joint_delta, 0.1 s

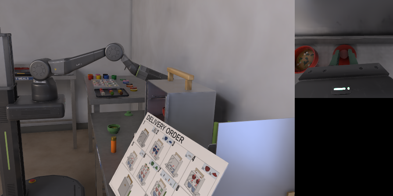R joints 17 82 29 33 30 135, 897 -252 833, 71 7 -70, 9 -100 0, 28. Torso joints 508. Base. Camera 226 -1624 1306, 27 93 -24, 96 -27 3

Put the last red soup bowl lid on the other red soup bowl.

R496484503532538443473 B500500500
